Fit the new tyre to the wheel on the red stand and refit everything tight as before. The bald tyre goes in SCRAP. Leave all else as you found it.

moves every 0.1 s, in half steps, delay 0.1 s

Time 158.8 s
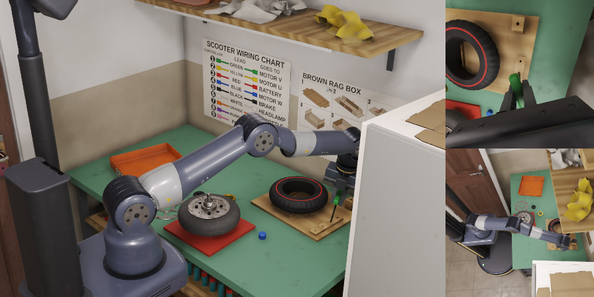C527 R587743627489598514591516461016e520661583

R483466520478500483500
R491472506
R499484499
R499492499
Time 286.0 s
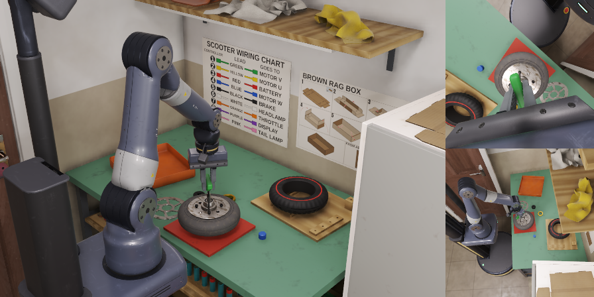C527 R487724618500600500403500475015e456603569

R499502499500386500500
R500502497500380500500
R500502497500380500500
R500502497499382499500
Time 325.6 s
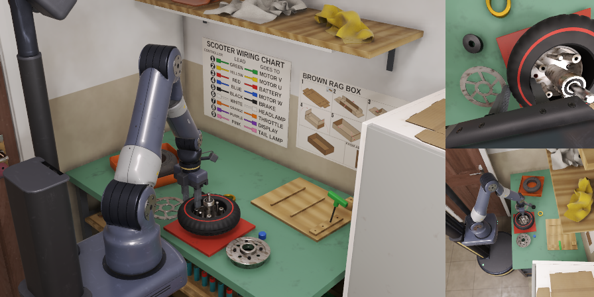C527 R473752640500600500574500432045e460619600

hold
hold
R500480497500500500506
R500458497
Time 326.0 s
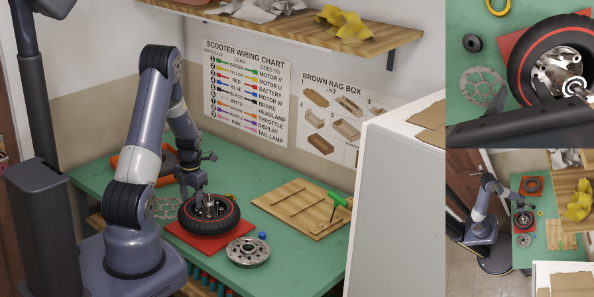C527 R473752640501600499574499432057e459619600

R503430494
R507414490
R519416476
R533432459
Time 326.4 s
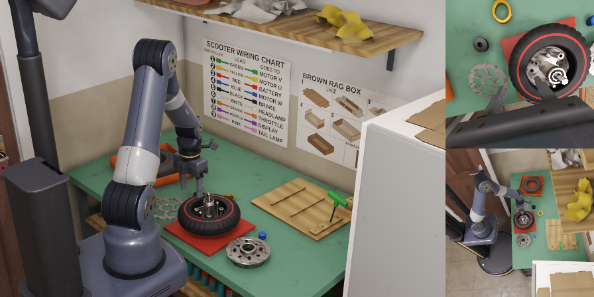C527 R473739640501600499574499432063e457612591

R552458438
R567480423
R577502413
R579516412
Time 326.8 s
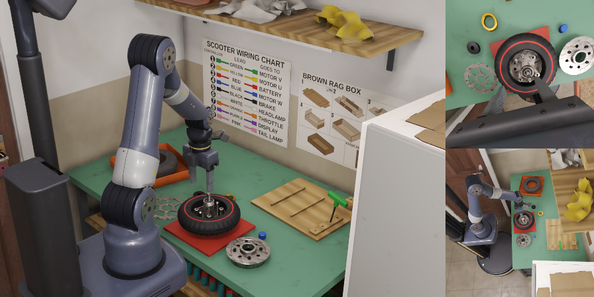C527 R484729628500600500574500432063e458606578

R577526413
R576530415499502499500
R574536416
R574542416
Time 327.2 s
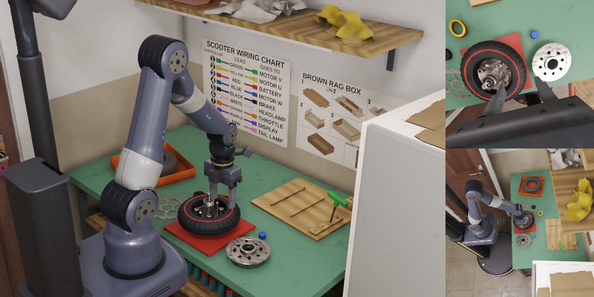C527 R500733609500600500573500432063e466606572

R566546424
R554548438
R534546461
R519540482
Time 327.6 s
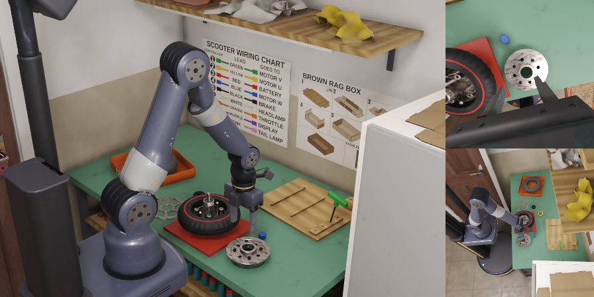C527 R514743593500600500573500432063e479610570

R506524494
hold
hold
hold
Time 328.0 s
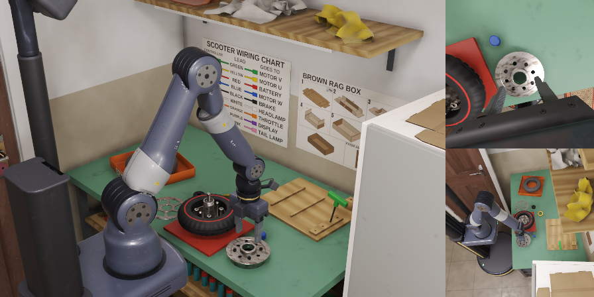C527 R517749591500600499573499432063e484613571

hold
hold
hold
R500500500
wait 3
R500516500500498500500
R501532499500496500500
R501538499501494501500
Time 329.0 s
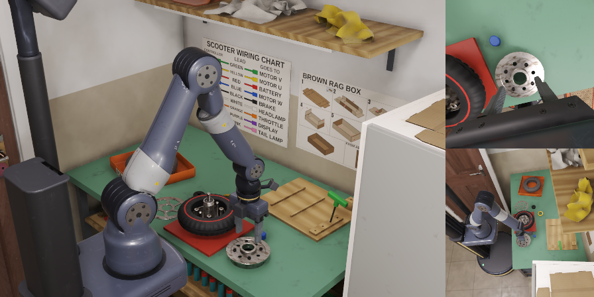C527 R517750591501600499573499432063e485614572

R501536499
R499532499500498500500
R499526499
R500518500
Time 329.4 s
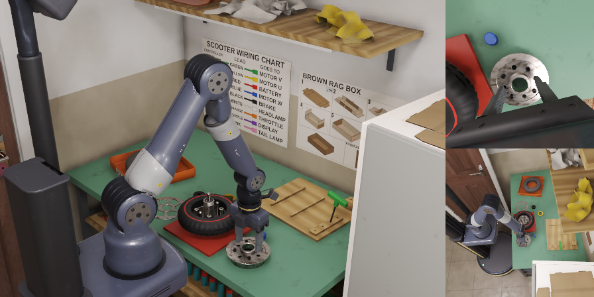C527 R517758591500600500575500434063e491619576

R501512499
hold
hold
hold
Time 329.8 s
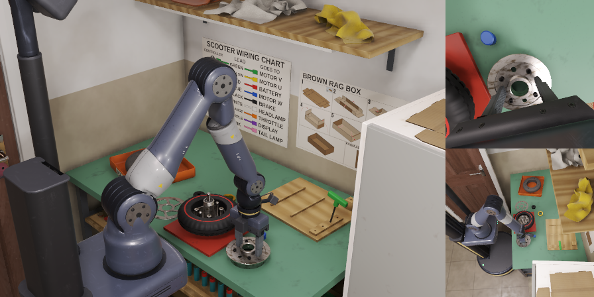C527 R517761591500600499575500434063e493622577

R499500499501500499460
R499500499501500499460
R499500499500500500460
R499498499500500500460
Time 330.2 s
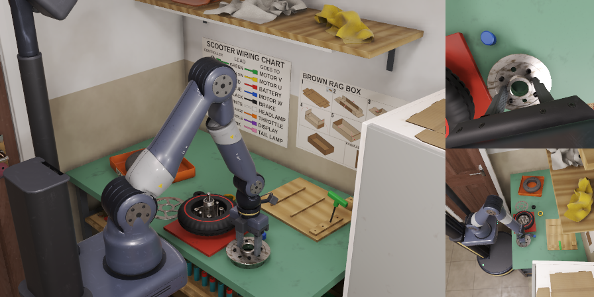C527 R517761591501600500575500434050e493621577

R500498500500500500490
R500498500500500500490
R499498499500500500490
hold
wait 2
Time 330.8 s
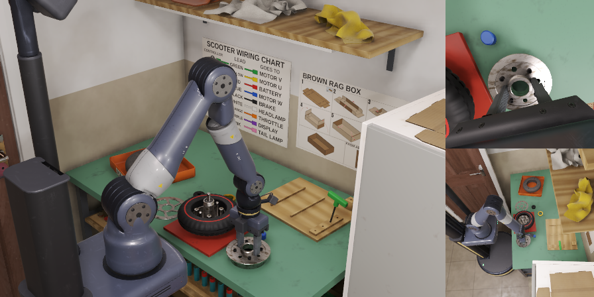C527 R517761591500600500575500434050e493621577

hold
R500482500
R500462500
R496434501
R491412506
R480394520
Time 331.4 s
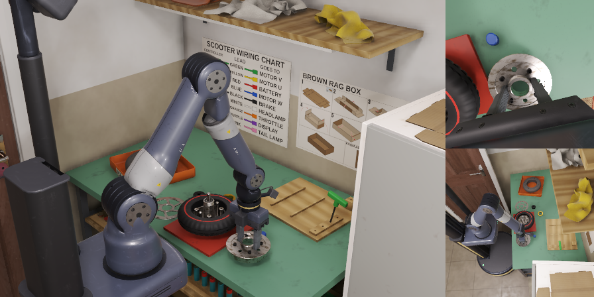C527 R517754591500600500575500434050e488616574

R466392536
R453406555500502500500
R441420569
R431440581501502501500
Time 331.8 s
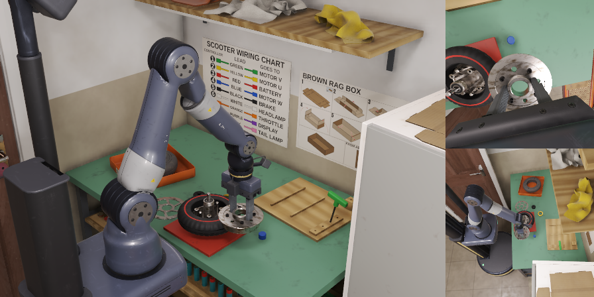C527 R510732599501600500575499434050e469605567

R427456588
R427474588501502501500
R431488581
R447504563
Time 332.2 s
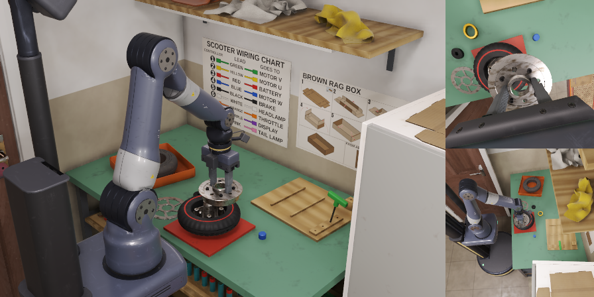C527 R495722617501600500574499433050e458603568

R466516542
R484536521
R496550507
R500550500
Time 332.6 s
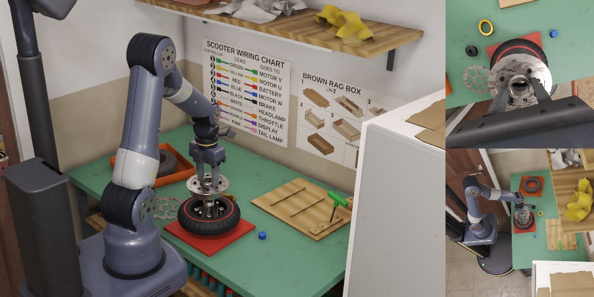C527 R487726627500600500574500433050e458605576

R500542497
R500522497
hold
hold
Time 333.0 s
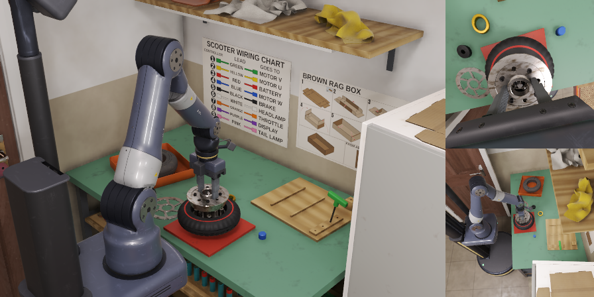C527 R487735627500600500574500433050e462608582

R501502499
R501508499
R501512499
R500510497
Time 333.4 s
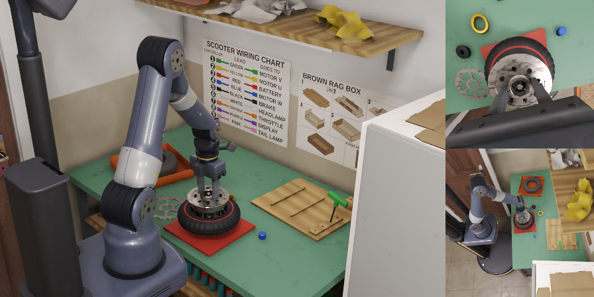C527 R487737627500600500574500433050e462609582

R500510497
R499508499
hold
hold
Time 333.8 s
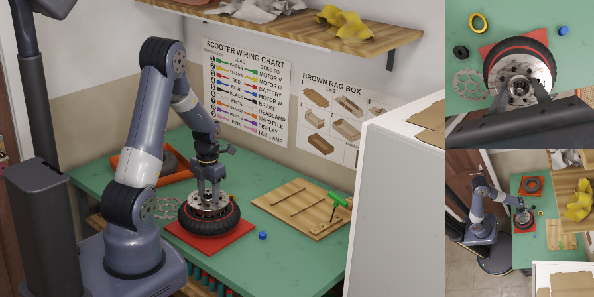C527 R487739627501600500574500433050e463610584

R500500497
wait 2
R499506496
R499514496
R499518496
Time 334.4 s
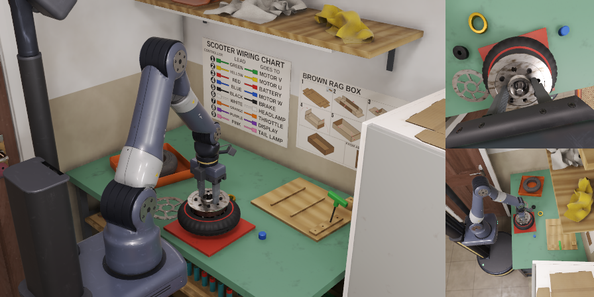C527 R487740627501600501574500433050e463610585

R499518496
R499518496
R499516496
R497514497
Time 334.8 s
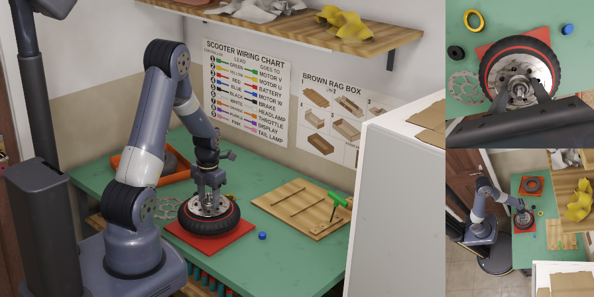C527 R487744627500600500574500433050e465613588

R500510497
R499504496
R499502496
hold
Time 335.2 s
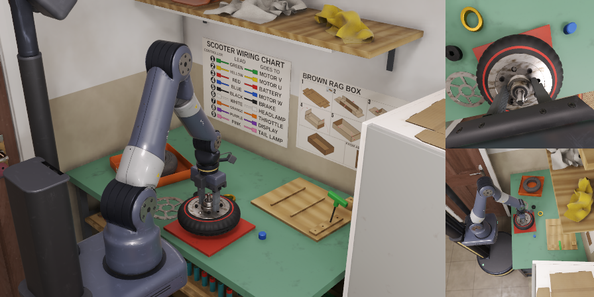C527 R487746627500600500574500433050e466614590

hold
R500500497500500500511
hold
R500498500
hold
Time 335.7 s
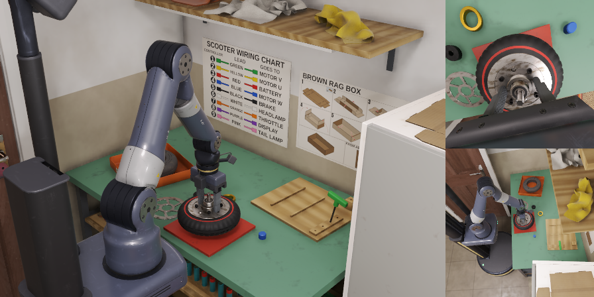C527 R487747627500600500574500433061e466614590

hold
hold
R500482497
R503462497
R513444496501496501500
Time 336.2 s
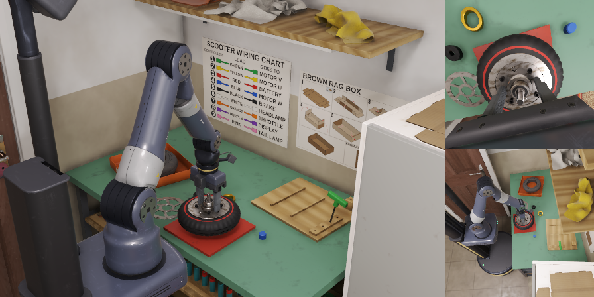C527 R487745627500600500574500433061e466613589

R530434496501488501500
R559438495501480501500
R588450495504474501500
R606466494504468501500
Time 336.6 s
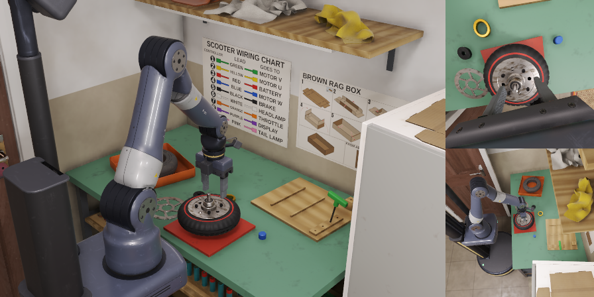C527 R494732627499600501579501439061e464609580

R610480493506460500500
R615488494508448500500
R613492496510440502500
R615496494511434500500
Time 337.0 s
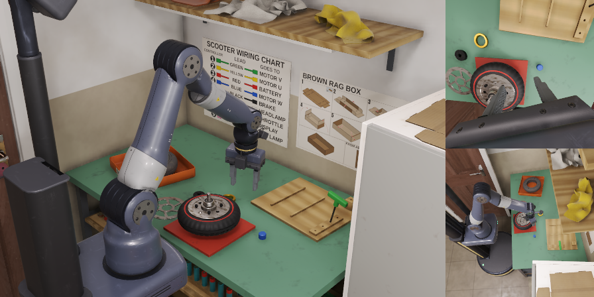C527 R518727626497600506594505466061e475611578

R615498494511430497500
R615500494513432496500
R612502494514434495500
R613504496514440495500
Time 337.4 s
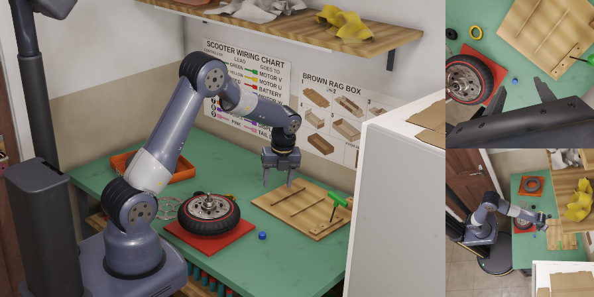C527 R543727625492599512599506515061e490620579

R613504496513448496500
R612506494511458494500
R610508493509466494500
R600510494507476496500
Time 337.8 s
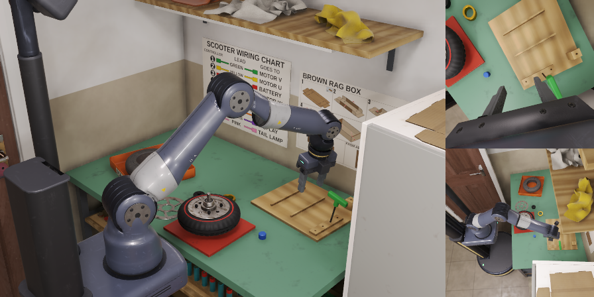C527 R568728625489598518585500553061e506634578

R582512495504484496500
R558512496503490497500
R534514498503494497500
R516510499
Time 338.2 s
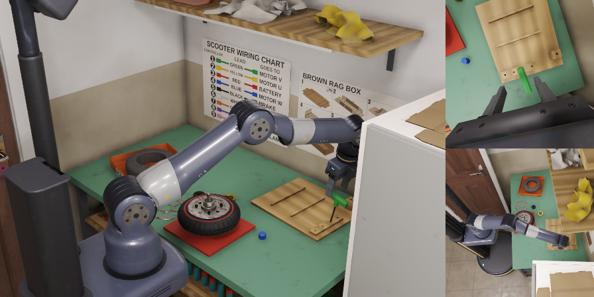C527 R586731624488597520576497565061e518652579

hold
hold
hold
hold
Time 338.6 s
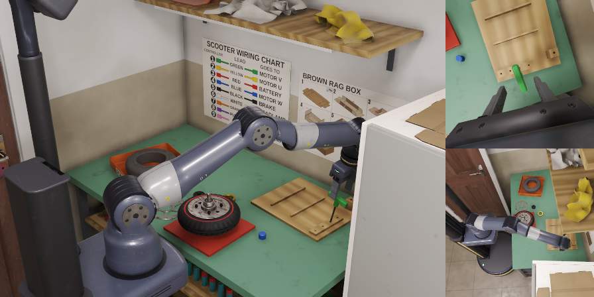C527 R588733624488597520576495565061e519655579

hold
hold
R497496500
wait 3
R499512501500496500475
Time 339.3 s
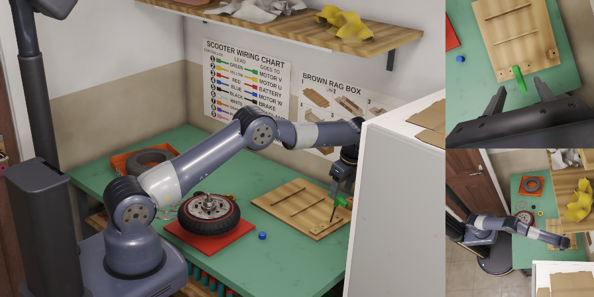C527 R588732624488597520576495565061e519654579

R497526506499492499500
R494538508
R493542507500498500500
R494540506
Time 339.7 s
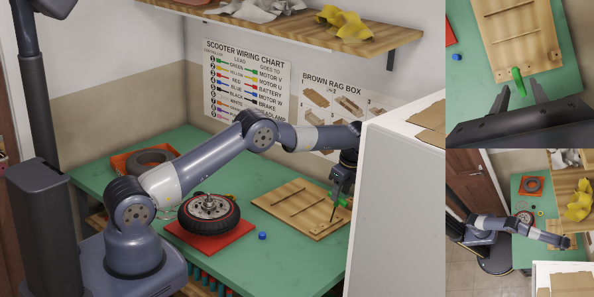C527 R587738625488597519573495568040e519657580

R494534506
R496522504
R497512503
hold
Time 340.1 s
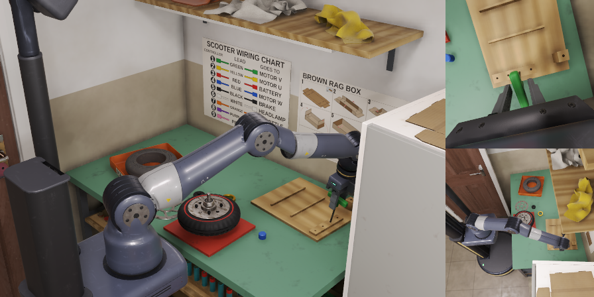C527 R586745626488597519573496568036e520661581

hold
hold
R499498499500500500464
hold
hold
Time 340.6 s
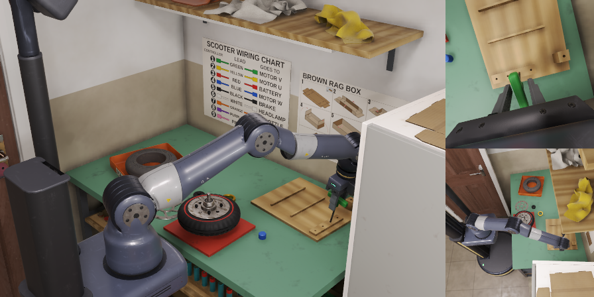C527 R586746627488597520573495568035e520661581

hold
hold
hold
hold
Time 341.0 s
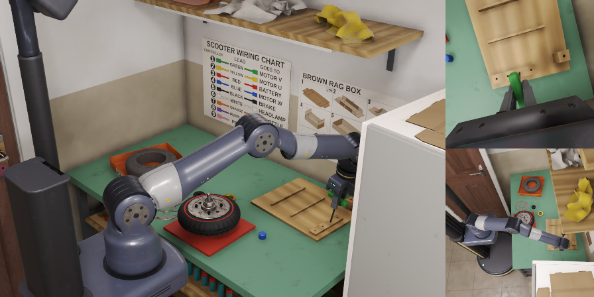C527 R586746627488597519573496568015e520661581

hold
R499496499
R500490497
R500484497
R499478499497500497500
R490470513478500486500
R480464528462500476500
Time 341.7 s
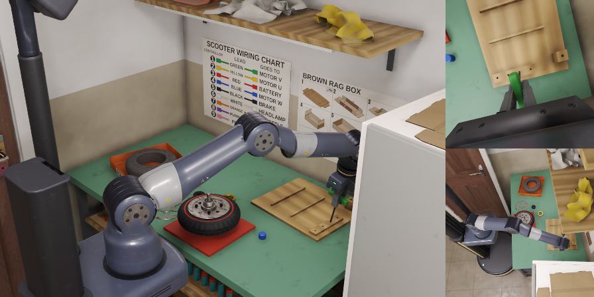C527 R587743626488598519573496568015e520659581

R481464524471500481500
R493470507
hold
R499494499500500500500
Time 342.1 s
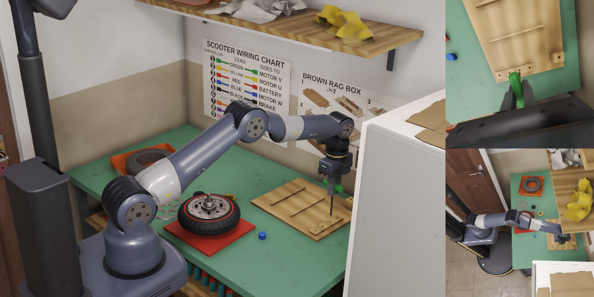C527 R584736630500600500573500569015e514654588

hold
hold
R482498498500496500500
R462494498500492500500
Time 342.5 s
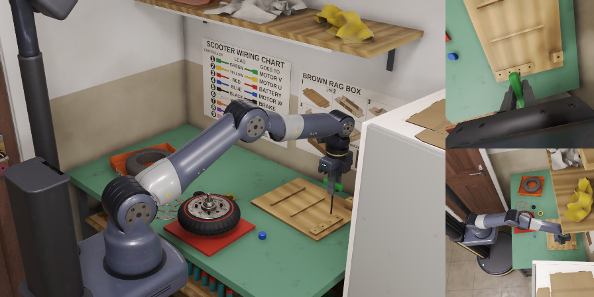C527 R584736630500600500573500569015e514654588

R436488498500486500500
R418482496500478500500
R401478496500464500500
R391474495500450500500
